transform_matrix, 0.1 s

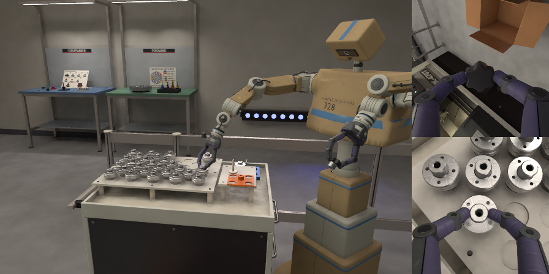R 662 -297 111, 55 6 -84, 11 -99 0, 23, tips 0 -22 146, 0 17 147. L 475 251 272, 70 -4 -71, -63 43 -65, 33, tips 0 25 145, 0 -25 146. Base. Camera 1347 832 623, -51 -82 -27, -85 53 0
right matrix: 0.831 0.106 0.546 0.662 0.087 -0.994 0.060 -0.297 0.550 -0.003 -0.835 0.111; gripper: 0.023; thumb: 0.000 -0.022 0.146; index: 0.000 0.017 0.147
left matrix: -0.330 -0.630 0.703 0.475 -0.904 0.426 -0.042 0.251 -0.273 -0.649 -0.710 0.272; gripper: 0.033; thumb: 0.000 0.025 0.145; index: 0.000 -0.025 0.146
base: 0.000 0.000 0.000

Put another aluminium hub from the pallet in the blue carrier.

right matrix: 0.831 0.106 0.546 0.662 0.087 -0.994 0.060 -0.297 0.549 -0.003 -0.836 0.111; gripper: 0.005; thumb: 0.000 0.003 0.135; index: 0.000 -0.015 0.129
left matrix: -0.330 -0.630 0.703 0.475 -0.903 0.427 -0.041 0.252 -0.274 -0.648 -0.710 0.273; gripper: 0.018; thumb: 0.000 0.001 0.136; index: 0.000 0.009 0.131
